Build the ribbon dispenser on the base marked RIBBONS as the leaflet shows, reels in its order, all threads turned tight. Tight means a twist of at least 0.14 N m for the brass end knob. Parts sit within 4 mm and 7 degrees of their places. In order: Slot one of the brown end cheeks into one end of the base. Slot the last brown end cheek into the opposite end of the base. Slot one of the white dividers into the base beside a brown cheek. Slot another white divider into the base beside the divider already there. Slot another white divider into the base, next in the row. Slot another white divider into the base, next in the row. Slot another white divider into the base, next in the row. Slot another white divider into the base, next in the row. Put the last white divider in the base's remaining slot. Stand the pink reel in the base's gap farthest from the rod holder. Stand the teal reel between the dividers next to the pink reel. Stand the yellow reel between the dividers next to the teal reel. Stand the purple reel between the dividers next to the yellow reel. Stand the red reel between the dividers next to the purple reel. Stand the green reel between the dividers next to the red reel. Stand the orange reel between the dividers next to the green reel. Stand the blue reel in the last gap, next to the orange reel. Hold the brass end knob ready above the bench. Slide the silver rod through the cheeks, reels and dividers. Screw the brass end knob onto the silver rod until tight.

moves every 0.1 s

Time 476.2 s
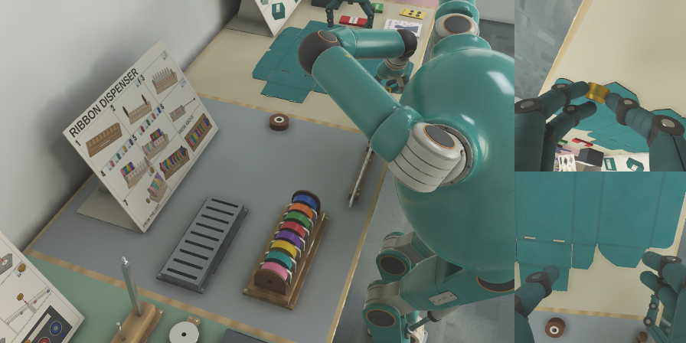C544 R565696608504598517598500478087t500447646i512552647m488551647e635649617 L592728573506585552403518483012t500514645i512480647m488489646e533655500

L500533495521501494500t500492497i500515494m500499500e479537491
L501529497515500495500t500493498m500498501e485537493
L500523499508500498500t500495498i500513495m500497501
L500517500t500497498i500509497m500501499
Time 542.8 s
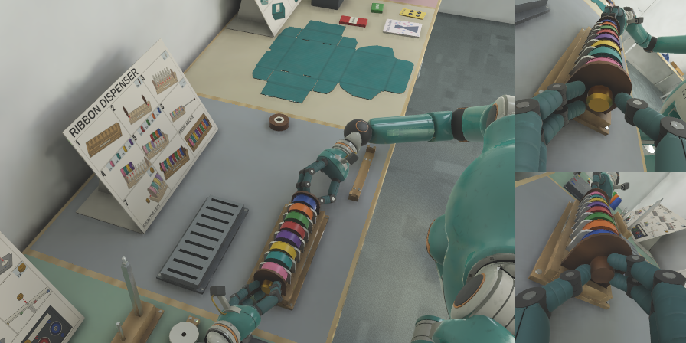C544 R530736469443518420436430530015t500484644i512515646m488517646e638727529 L503733405548527584576439477031t500524646i512476647m488477647e529705306

L501500499t500494500i500506500m500505500
R499500500 Lt500494500i500506500m500505500
Lt500497500i500506500m500505500
Lt500494497i500505498m500505498
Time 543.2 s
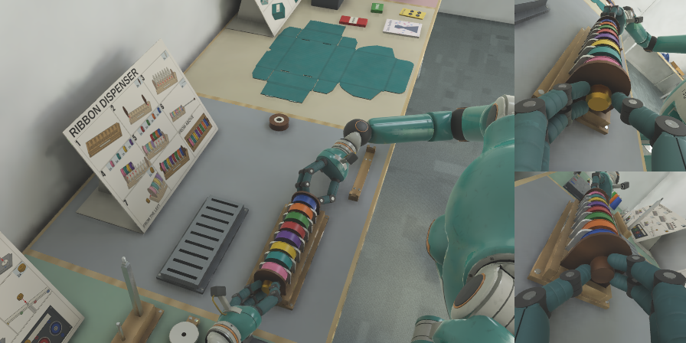C544 R530736469443518420435430530015t500484644i512516646m488517646e637727529 L504733405548527584576439477022t500520646i512482647m488481647e529705305

Lt500482492i500513495m500513495
R500500500499500498500 L500500500501500502500t500472486i500520491m500520491e500497498
R500499500495500488500 L500500500505500510500t500472486i500521491m500521491e503498495
R500499500491500477500 L501500499508500519500t500472485i500521491m500522491
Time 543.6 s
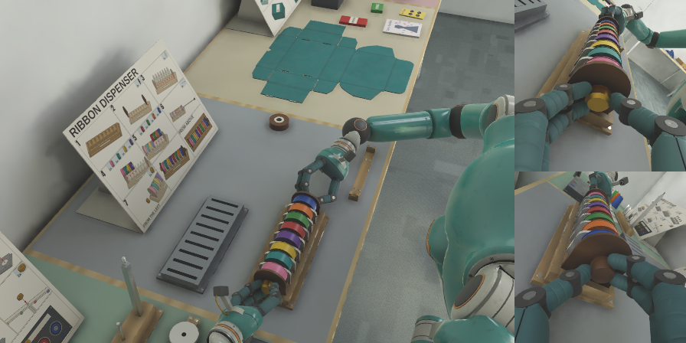C544 R530736469445520419430436532015t500484644i512516646m488517646e636725531 L504733405546528584580445475018t500517645i512483646m488482646e530705304

R499498500486500465500e481471520 L501500498512500529500
R498498500483500457500 L502501499515500536500
R498499500482500454500 L502501499516500539500
R498499500481500453500 L502501498516501539500
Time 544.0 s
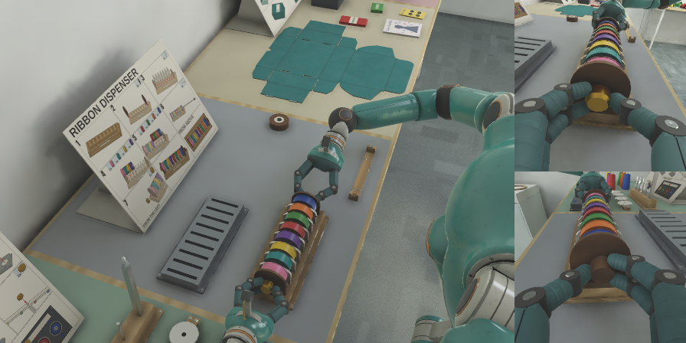C544 R529735470462529412409503540015t500484644i512516646m488517646e627714537 L504734405529529591595503469017t500517645i512483646m488482646e538708298

R498499501481500452500 L502501498516501540500i500522490m500523490e525520491
R498500501481500453500t500521491i500485495m500481492 L501501499516500539500
R498501501483500458500t500519491i500486495m500482492 L501501499515500535500
R498501500486500465500e481496498 L500501499512500530500t500472485
